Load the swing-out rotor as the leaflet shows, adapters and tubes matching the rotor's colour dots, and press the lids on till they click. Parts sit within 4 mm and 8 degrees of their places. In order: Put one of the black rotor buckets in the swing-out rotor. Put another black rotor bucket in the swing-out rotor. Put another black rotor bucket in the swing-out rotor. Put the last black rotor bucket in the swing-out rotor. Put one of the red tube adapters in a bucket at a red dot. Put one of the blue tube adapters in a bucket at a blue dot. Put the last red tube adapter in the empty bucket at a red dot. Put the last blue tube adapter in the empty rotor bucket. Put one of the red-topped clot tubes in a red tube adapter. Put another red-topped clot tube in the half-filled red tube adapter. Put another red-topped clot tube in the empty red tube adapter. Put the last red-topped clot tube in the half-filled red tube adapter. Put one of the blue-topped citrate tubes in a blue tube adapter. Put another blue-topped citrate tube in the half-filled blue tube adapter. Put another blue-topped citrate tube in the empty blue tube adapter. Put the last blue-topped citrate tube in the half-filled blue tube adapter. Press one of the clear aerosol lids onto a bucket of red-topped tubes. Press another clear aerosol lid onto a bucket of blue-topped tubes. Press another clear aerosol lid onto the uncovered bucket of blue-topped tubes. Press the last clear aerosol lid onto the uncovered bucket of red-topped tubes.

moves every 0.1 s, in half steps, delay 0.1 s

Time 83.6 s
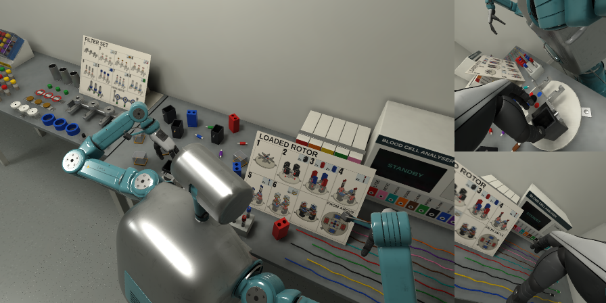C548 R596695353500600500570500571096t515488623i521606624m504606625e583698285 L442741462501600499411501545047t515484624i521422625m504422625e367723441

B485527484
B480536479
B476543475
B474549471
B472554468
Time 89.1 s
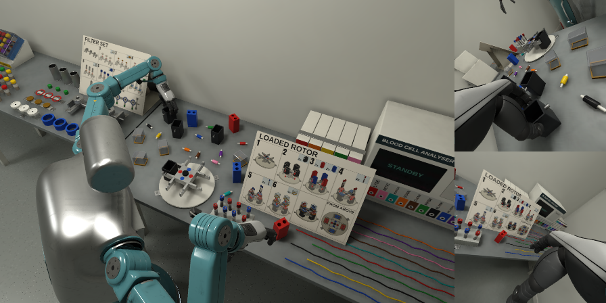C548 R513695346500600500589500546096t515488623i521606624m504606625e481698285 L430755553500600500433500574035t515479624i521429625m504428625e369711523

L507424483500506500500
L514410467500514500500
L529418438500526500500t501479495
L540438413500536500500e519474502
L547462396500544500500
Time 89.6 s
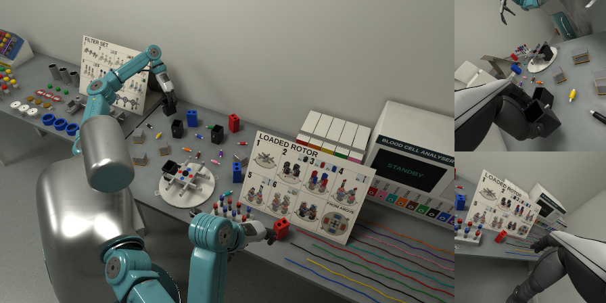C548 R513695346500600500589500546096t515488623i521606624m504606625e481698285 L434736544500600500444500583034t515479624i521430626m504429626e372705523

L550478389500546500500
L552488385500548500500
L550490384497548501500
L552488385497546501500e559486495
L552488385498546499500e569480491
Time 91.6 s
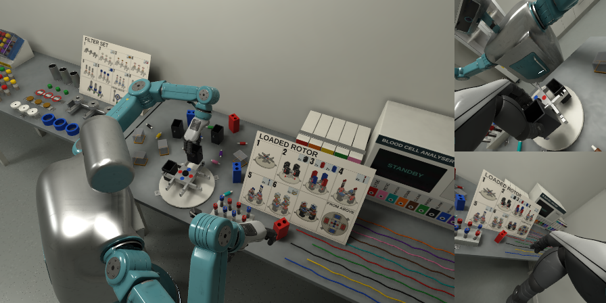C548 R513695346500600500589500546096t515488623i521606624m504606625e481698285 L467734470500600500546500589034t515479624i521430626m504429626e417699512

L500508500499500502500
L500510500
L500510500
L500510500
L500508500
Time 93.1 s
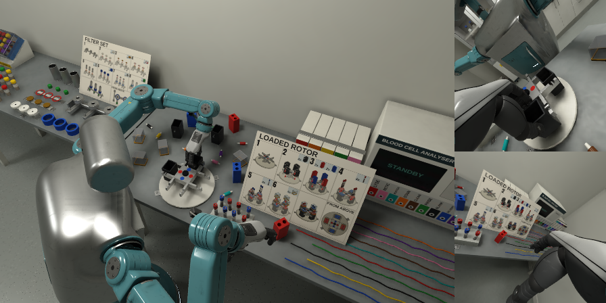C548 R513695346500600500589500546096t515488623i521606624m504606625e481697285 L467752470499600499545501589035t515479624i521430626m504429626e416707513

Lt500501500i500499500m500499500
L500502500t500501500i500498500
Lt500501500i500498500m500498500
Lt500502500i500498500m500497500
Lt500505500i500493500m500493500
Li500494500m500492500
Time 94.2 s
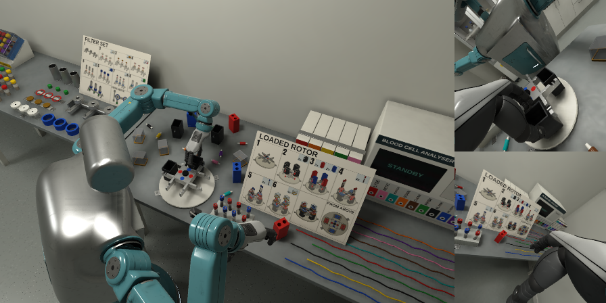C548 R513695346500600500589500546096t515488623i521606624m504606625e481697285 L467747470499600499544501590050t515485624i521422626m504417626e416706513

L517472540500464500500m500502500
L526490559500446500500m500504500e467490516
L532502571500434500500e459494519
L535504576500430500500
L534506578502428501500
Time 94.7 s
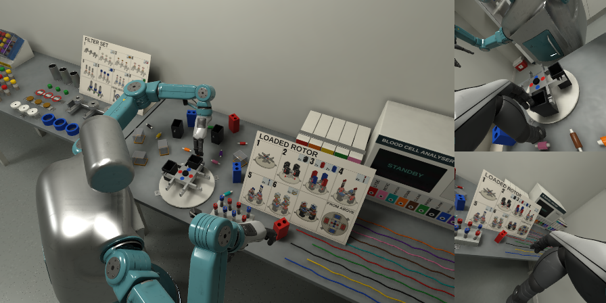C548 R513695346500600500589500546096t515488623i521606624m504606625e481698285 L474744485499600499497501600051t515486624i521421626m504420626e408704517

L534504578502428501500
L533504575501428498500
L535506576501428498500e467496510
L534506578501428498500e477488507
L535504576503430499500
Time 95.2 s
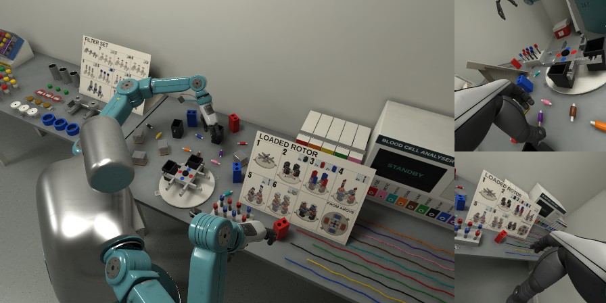C548 R513694346500600500589500546096t515488623i521606624m504606625e481698285 L482745504499600499441501581050t515486624i521421626m504420626e402705520

L531504570503436499500
L525502557501448498500
L518502538500462500500
L507500518
L502500505
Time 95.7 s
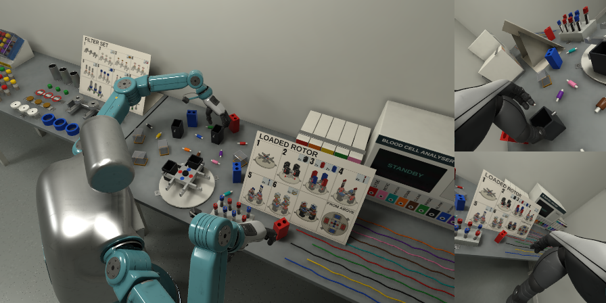C548 R513695346500600500589500546096t515488623i521606624m504606625e481698285 L489746518500600499410500545050t515486624i521421626m504420626e399703520

L500500500501500498500
hold
hold
L500520500
L500538500
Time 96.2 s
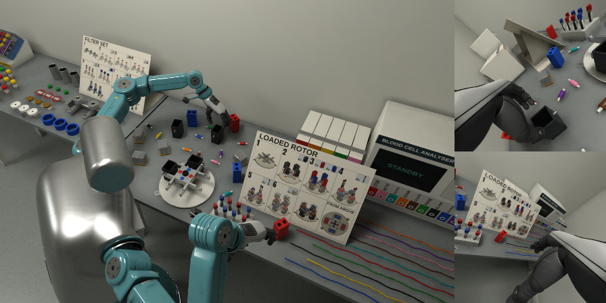C548 R513695346500600500589500546096t515488623i521606624m504606625e481698285 L489747518501600499410501544050t515486624i521421626m504420626e399704520

L500544500501502503500
L500538500t500497500i500503500m500504500
L500526500t500495500i500505500m500506500
L500514500i500506500m500506500
L500504500t500496500i500506500m500506500
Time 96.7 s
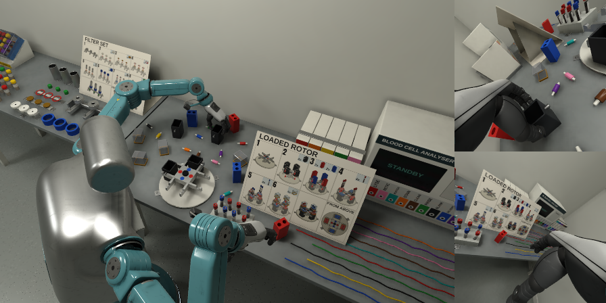C548 R513695346500600500589500546096t515488623i521606624m504606625e481698285 L489755519499600500411499545044t515483624i521424626m504424626e399707521

Lt500496500i500506500m500506500
Lt500496500i500506500m500506500
Li500503499m500502499
Lt501488498i500507498m500503498
Lt502479495i499511496m500505497
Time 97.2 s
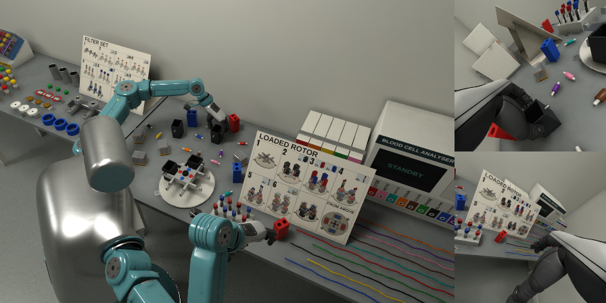C548 R513695346500600500589500546096t515488623i521606624m504606625e481698285 L489756518499600500411500545036t515481625i521430625m504429626e399707521

Lt502478495i499513497m500506498
L500486500t502478495i499514497m500508498
L500462500e497476497
L500434491i500515496
L495414476
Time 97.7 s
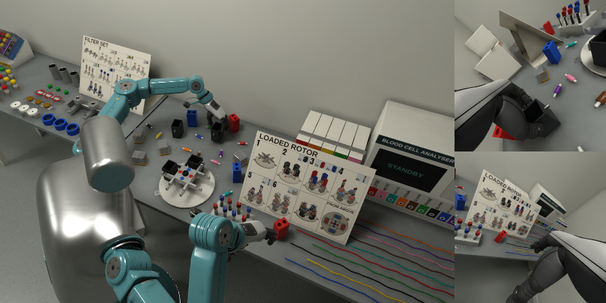C548 R513694346500600500589500546096t515488623i521606624m504606625e481698285 L489749518500600500411500545034t515480624i521430626m504430625e399703520

L490414452
L487426425
L481448402
Re500500500 L481468387e484470497
L479480382e490468493
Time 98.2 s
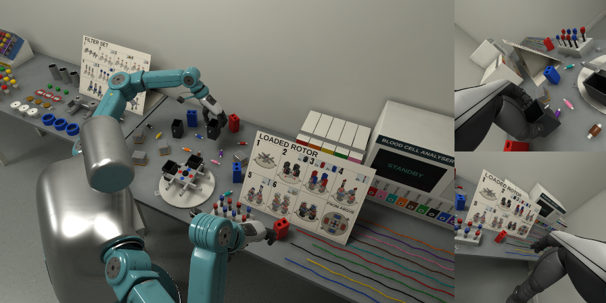C548 R513695346500600500589500546096t515488623i521606624m504606625e481698285 L486733501500600500411500545034t515480624i521430625m504430625e396697520

L478484379
L478486379
L478486379
L478486379498500499500
L478484379e529456473
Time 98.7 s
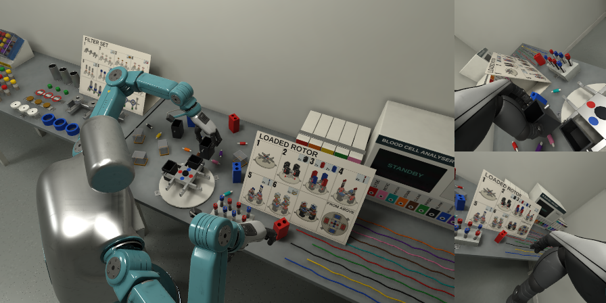C548 R513695346500600500589500546096t515488623i521606624m504606625e481698285 L479729466500600501411500545034t515480624i521430625m504430625e398687516

L480492391e532458470
L484504410e534468471
L490522439e525484483
L495536467e517496490
L497534488e508508501
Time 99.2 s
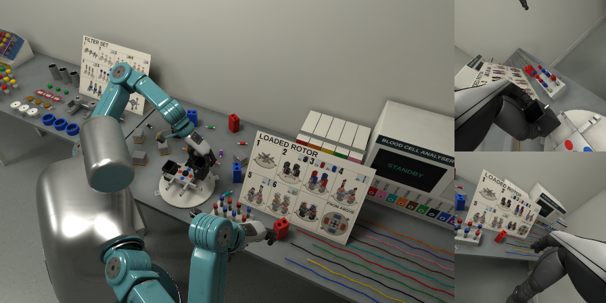C548 R513695346500600500589500546096t515488623i521606624m504606625e481698285 L475732445500600500411500545034t515480624i521430625m504430625e405680510

hold
L500504500
hold
hold
L500498500
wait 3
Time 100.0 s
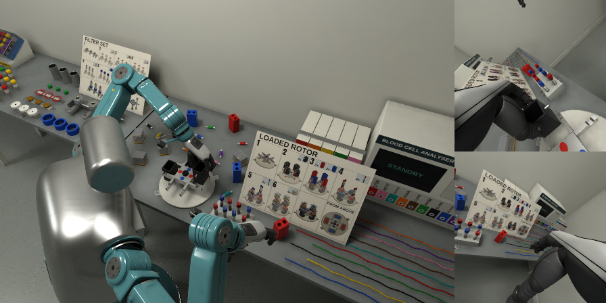C548 R513695346500600500589500546096t515488623i521606624m504606625e481698285 L475734445500600500411500545034t515480624i521430625m504430625e406681511

Lt501478494m501507498
L500498500
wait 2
L500500500
L500504500
L502508501
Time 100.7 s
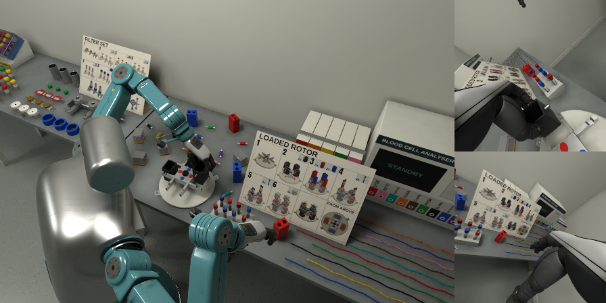C548 R513695346500600500589500546096t515488623i521606624m504606625e481698285 L475734445500600500411500545034t514480624i522430625m505430625e406681511

L502510501
L500510500
L500510500
L500510500
L500508500
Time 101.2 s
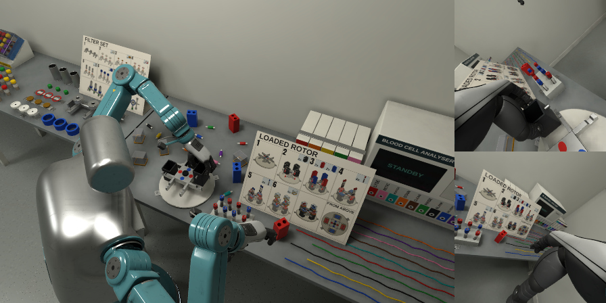C548 R513695346500600500589500546096t515488623i521606624m504606625e481698285 L476737445500600500411500545034t514480624i522430625m505430625e406683511

hold
hold
L500520500
L500542500
L500556500e512518503
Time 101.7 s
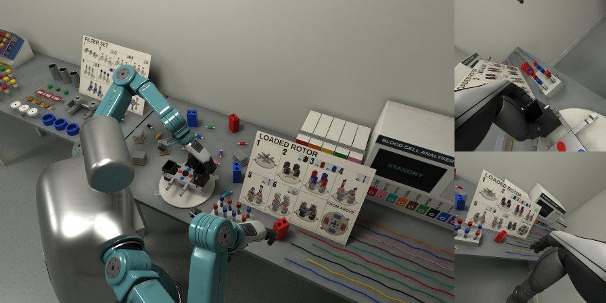C548 R513695346500600500589500546096t515488623i521606624m504606625e481698285 L476740445500600500411500545034t514480624i522430625m505430626e407685512

L501554498e513514499
L500544500e511514500
L500530500t502483496i499510497m500506498e508514501
L500516500t501494499i500504499m500502499
L498508499t500501500i500499500m500499500
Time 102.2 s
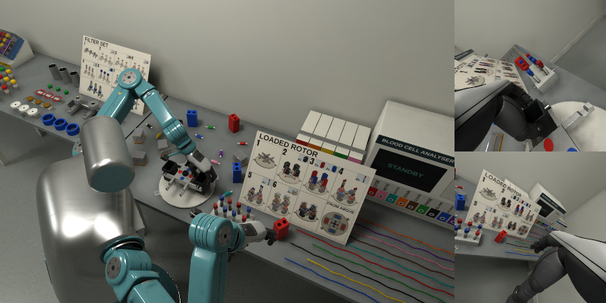C548 R513695346500600500589500546096t515488623i521606624m504606625e481698285 L476752445500600500411500545035t515480624i521430625m504430625e410688512

Lt500501500i500499500m500499500
Lt500501500i500498500m500498500
Lt500502500i500498500m500497500
Lt500505500i500493500m500494500
Lt500504500i500494500
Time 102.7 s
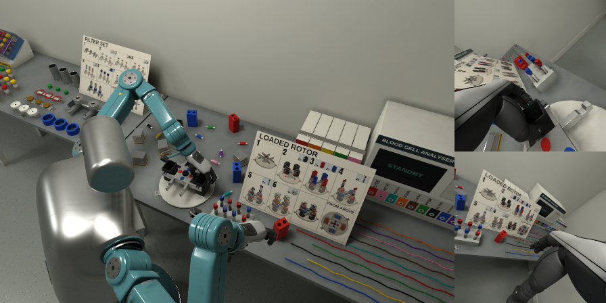C548 R513695346500600500589500546096t515488623i521606624m504606625e481698285 L475752445500600500411500545043t515483624i522426625m504425626e410688512

Lt500501500i500496500
L500486500
L499460502t501499500
L496448514500498500500t501501500i499498500m500498500
L486458531500496500500
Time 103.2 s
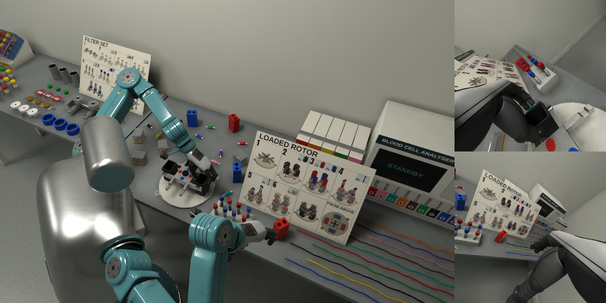C548 R513695346500600500589500546096t515488623i521606624m504606625e481698285 L475747445500600500411500545047t515484624i522422625m504422626e409687512

L476476559500494500500t500502500
L463490591500492500500e413520534
L455496613500490500500
L449498622500490500500
L448500624501490503500
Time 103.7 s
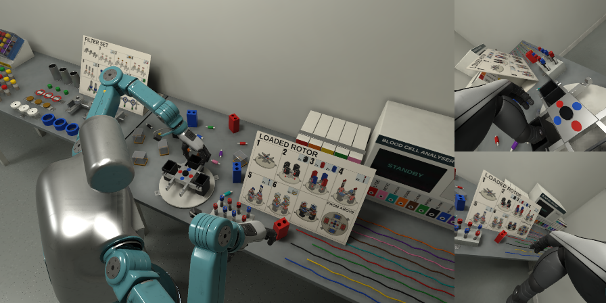C548 R513695346500600500589500546096t515488623i521606624m504606625e481698285 L466742470501600499407501538051t515486624i521420625m504420626e384693521

L450500624501490503500
L451500623502490501500
L451500623500488500500
L450500624500488500500
L450498624502490501500
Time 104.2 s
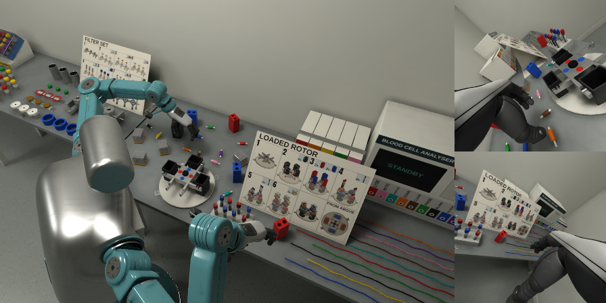C548 R513695346500600500589500546096t515488623i521606624m504606625e481698285 L453742502501600499404501528051t515486624i521420625m504420626e360706521

L453500619502490501500
L457500610502490501500
L465508585502492501500
L479520552
L491524525
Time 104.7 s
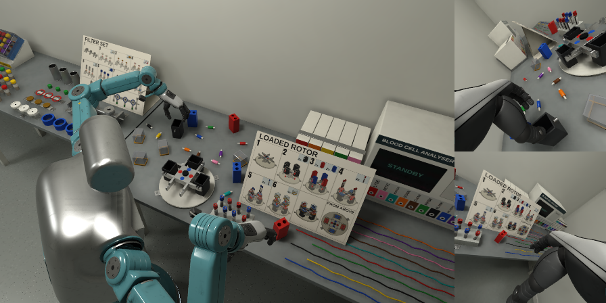C548 R513695346500600500589500546096t515488623i521606624m504606625e481698285 L443744527501600500402501522051t515486624i521420625m504420626e352711519

hold
L499504502500498500500
hold
hold
L503516499
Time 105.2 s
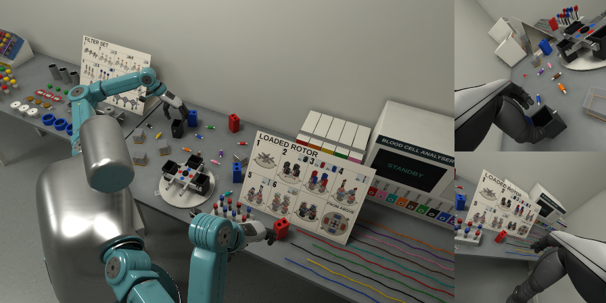C548 R513695346500600500589500546096t515488623i521606624m504606625e481698285 L442746528501600500402501521051t515486624i521420625m504420626e351712519

L503534499
L501542498
L500538500t500497500i500503500m500503500
L500526500t500494500i500505500m500506500
L500514500
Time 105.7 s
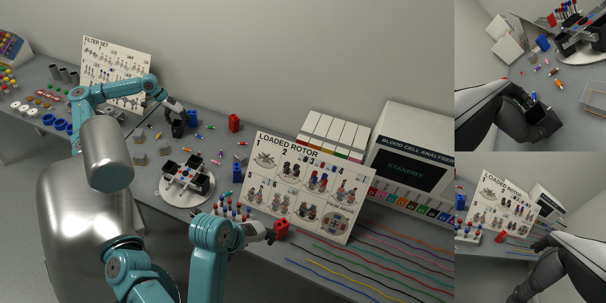C548 R513695346500600500589500546096t515488623i521606624m504606625e481698285 L443755528500600500402501521046t515484624i521423626m504423626e351713519

Lt500496500i500505500m500506500
Lt500501500i500505500m500506500
Li500505500m500506500
Li500505500m500501500
Li500506500
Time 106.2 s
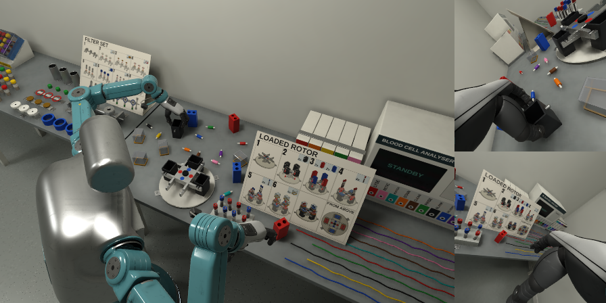C548 R513695346500600500589500546096t515488623i521606624m504606625e481698285 L443755528501600500402501521038t515483624i521429626m504430626e351713519

Li500503500
Lt500491499i500504499m500505499
L498488499t501482497i500508497m500507498
L499462497502502501500t502476495i500513496m500509497
L502432490502506501500t502478495
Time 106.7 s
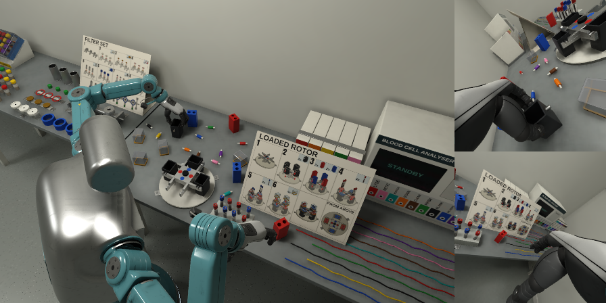C548 R513695346500600500589500546096t515488623i521606624m504606625e481698285 L442754528500600500402500521035t515482624i521432625m504431626e350713519

L504412476500514500500t502478495i500514496m500509497
L505414448500530500500
L508430416500548500500i499514496
L510452391499562502500
L512472381499568502500e547472507
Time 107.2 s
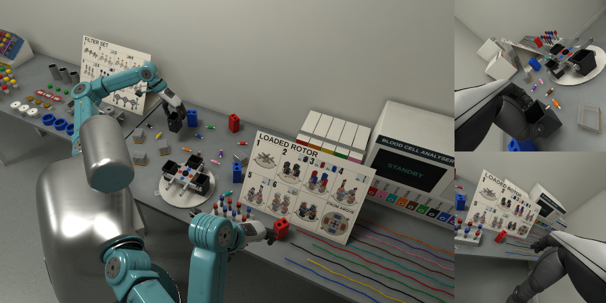C548 R513695346500600500589500546096t515488623i521606624m504606625e481698285 L444733511500600500414500552034t515481624i521432625m504431625e358707521

L512486377499570502500e553468508
L512490377498572499500e562468507
L513490375498572499500e575464504
L513488375497572501500
L511488374499570502500
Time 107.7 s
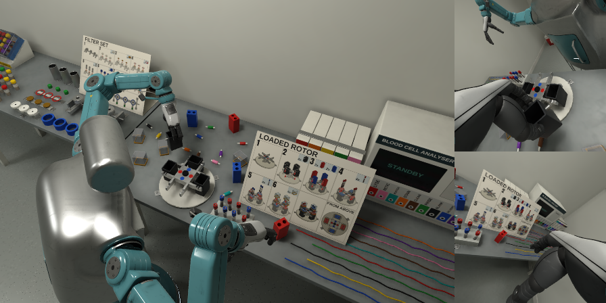C548 R513695346500600500589500546096t515488623i521606624m504606625e481698285 L447730479500600500464500593034t516481624i521432625m504432625e376698522

L510490376500570500500
L512488377498570499500e615468476
L512488377497572501500e624464460
L511494385498566499500
L508506401500556500500
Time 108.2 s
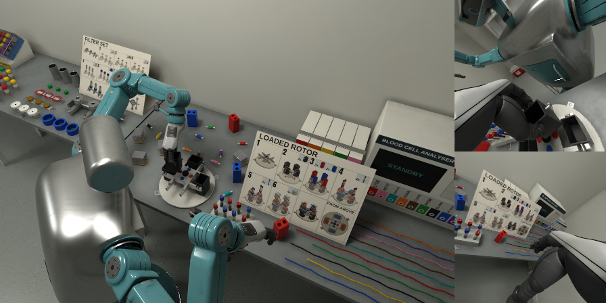C548 R513694346500600500589500546096t515488623i521606624m504606625e481697285 L449727449500600500521500598034t516481624i521432625m504432625e400691517

L507520429500540500500
L503536462498522499500
L502536486498508499500e516510494
L499520497
hold
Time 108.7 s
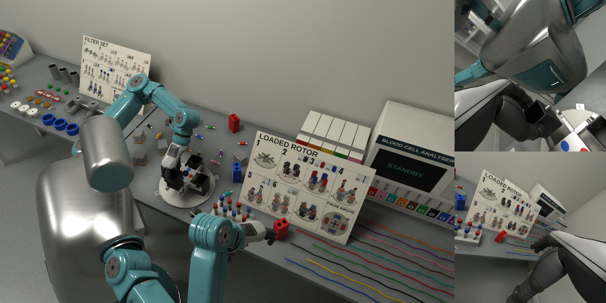C548 R513695346500600500589500546096t515488623i521606624m504606625e481698285 L450734436500600500545500589034t516481624i521432625m504432625e418691508

hold
hold
hold
L498504499
L497508497497500501500
L499510497
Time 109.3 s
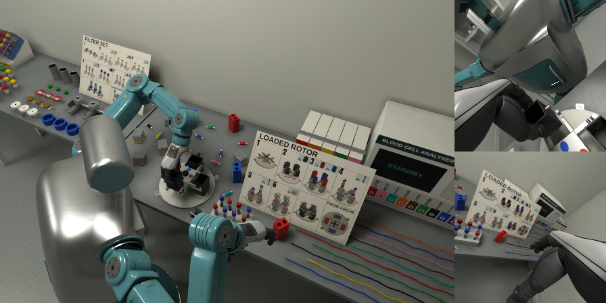C548 R513695346500600500589500546096t515488623i521606624m504606625e481698285 L450734436500600500545500589034t516481624i521432625m504432625e417691509

L500510500t500478495
L500510500
L500508500
L500506500
hold
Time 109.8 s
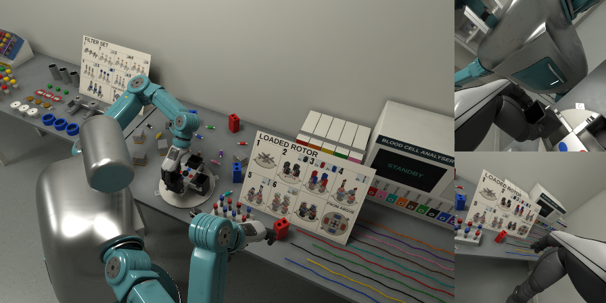C548 R513695346500600500589500546096t515488623i521606624m504606625e481698285 L450737436500600499545501589034t515481624i521432625m504431625e418693509

hold
L500498500
hold
L500510500
L500530500
L500548500
L500558500e506522502
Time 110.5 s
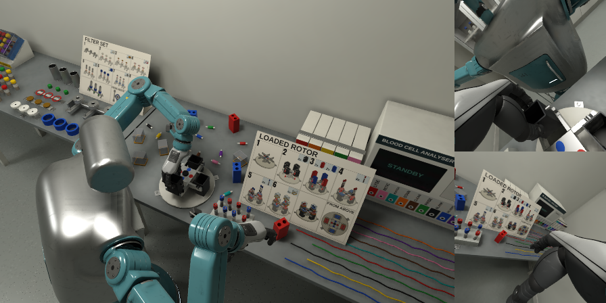C548 R513695346500600500589500546096t515488623i521606624m504606625e481698285 L450743436500600499545501589034t515481624i521432625m504431625e418697510

L500552500
L498536499
L498520499t501489498i500507498m500504499
L500510500t501500500i500501500m500501500
Lt500501500i500499500m500499500
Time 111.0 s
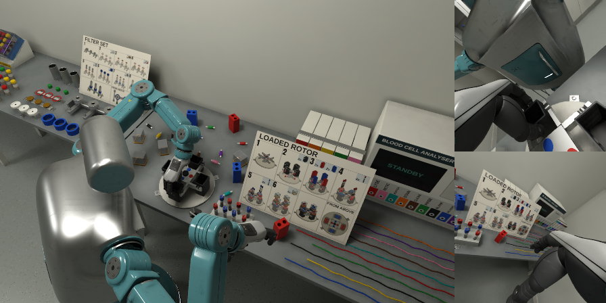C548 R513694346500600500589500546096t515488623i521606624m504606625e481698285 L450752436500600499545501589036t515482624i521431625m504431626e419700510

L500502500t500501500i500498500m500498500
Lt499502500i500498500m500498500
Lt499502500i500498500m500497500
Lt500504500i500493500m500493500
Lt500502500
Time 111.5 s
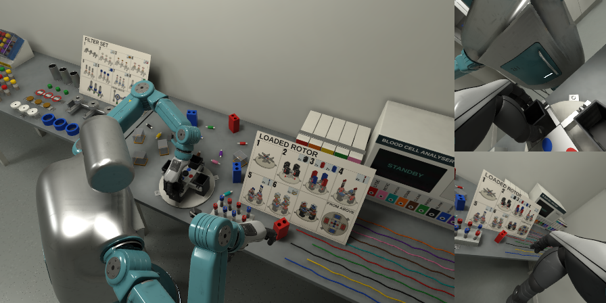C548 R513695346500600500589500546096t515488623i521606624m504606625e481698285 L450752436500600499545501589043t515485624i521427625m504426626e419700510

Lt500499500
R503504503t500503501i500497501m500497500 L502492501
R515516522t500508501i500492501m500491500 L502468501
R529534543500498500500t500512501i500489501m500488500 L498440504500498500500t500499500
R545552567t500512500i500488500m500488500 L495418517500488500500e468458508
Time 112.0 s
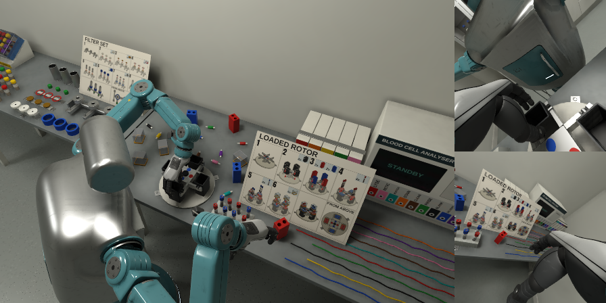C548 R516698351500600500589500546087t515496625i521597626m504598625e482698286 L450746436500600499545501589047t515484624i521422625m504422626e418698510

R555566583500498500500t500511500i500489500m500488500 L489408535500472500500e442452518
R560572592t500512500i500489500m500488500 L483416558500452500500
R561574594501496498500t500508500i500496500m500498500 L476430579502436501500
R563574595t501524498i500486499m500493499 L472442588501426503500
R562574593t500502500i500497500m500497500e542504560 L472450588499424502500e369500526
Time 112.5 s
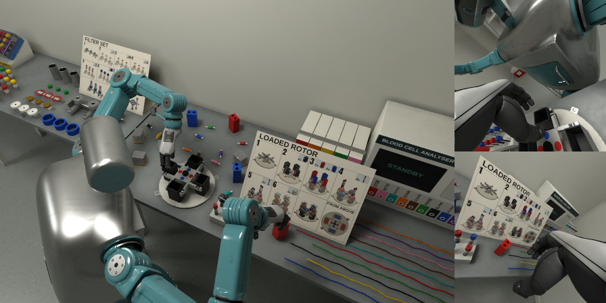C548 R530714371500600499588501548060t515510624i521585626m504586625e491698295 L446727450500600499507501600047t515484624i521422625m504422626e400691517

R564574593501498498500t501514498i500490499m500492499e541502566 L474454589500426500500
R561574590t499491500i500504500m500499500 L474454589502426501500
R553576580503498499500 L474454589501426503500
R543576562503498499500 L475454587500426500500
R526568535 L473452587500426500500
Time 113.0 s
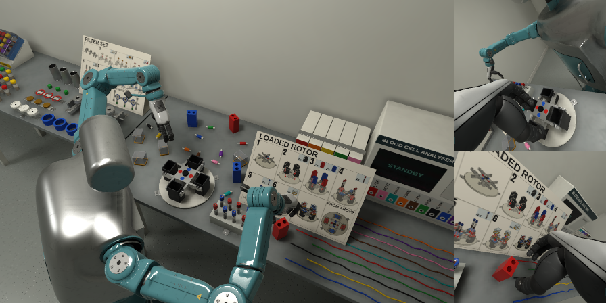C548 R545734394499600500587501550052t515514624i521581625m504581625e501700312 L439714474500600499442501582047t515484624i521422625m504422626e370694521

R511554516 L472452588501426503500
R505532504 L472452588501426503500
R502512501 L475454587502424501500
L475454587502424501500
L477454584502430501500
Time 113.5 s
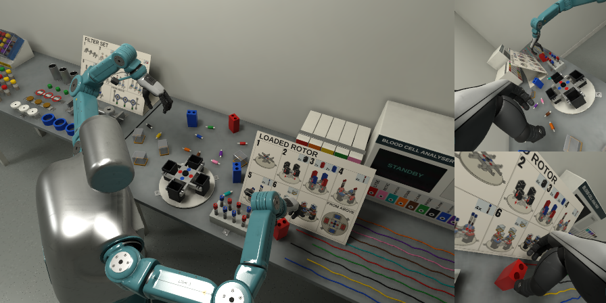C548 R548744397500600500587500550055t515512624i521582625m504581625e503705315 L432701499500600499402500520047t515484624i521422625m504422626e356699519

L480462570502442501500
L487474551502458501500
L493486525502478501500
L499494508502492501500
hold
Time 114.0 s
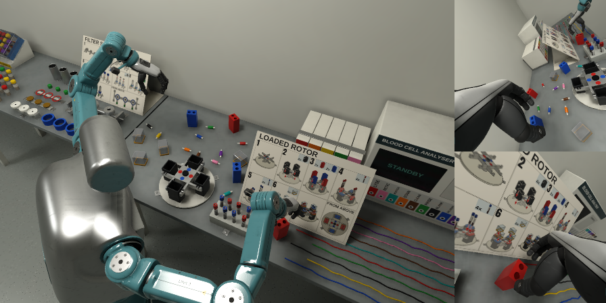C548 R548744397500600500587500550055t515512624i521582625m504581625e503705315 L428694511500600499401500487047t515484624i521422625m504422626e356698519

hold
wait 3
L501502498
hold
L500502500
hold
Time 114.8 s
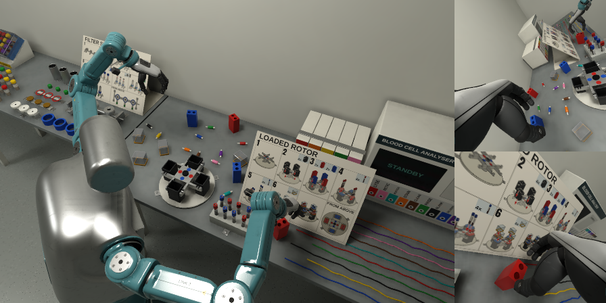C548 R548744397500600500587500550055t515512624i521582625m504581625e503705315 L429695510500600500401500487047t515484624i521422625m504422626e356698519

hold
R500502500
R500516500
R500532500
R501540498
R501536498498502499500t501504500i500497500m500498500
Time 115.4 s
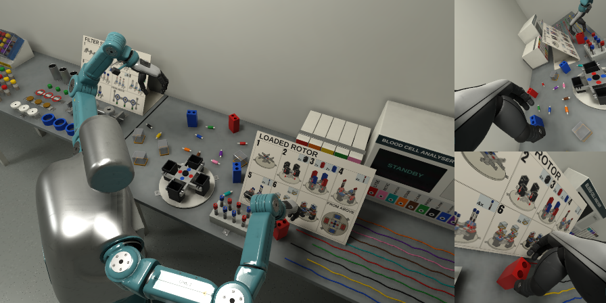C548 R548749397500600500587500550055t515512624i521582625m504581625e504707315 L429695510500600500401500487047t515484624i521422625m504422626e356698519

R499524497t501506500i500495500m500496500
R500512500500500500500i500495500m500496500
Rt500504500i500495500m500496500
R500502500t500504500i500495500m500496500
Ri500495500m500496500
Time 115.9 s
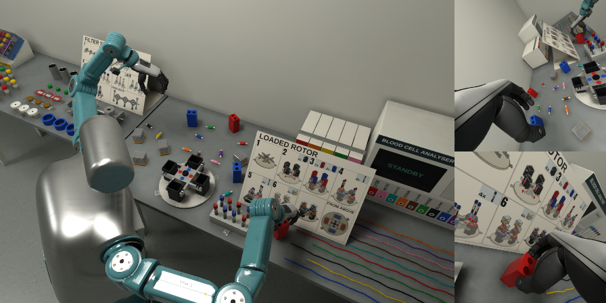C548 R548752397500600500587500550044t515517624i521576625m504577625e504709315 L429695510500600500401500487047t515484624i521422625m504422626e356698519

Rt500498500i500501500m500496500
Rt500503500i500498500m500500501
Rt501511499i500494499m500499500
Rt501518497i500489498m500497499
R500488500t501518496i500489497m500495498
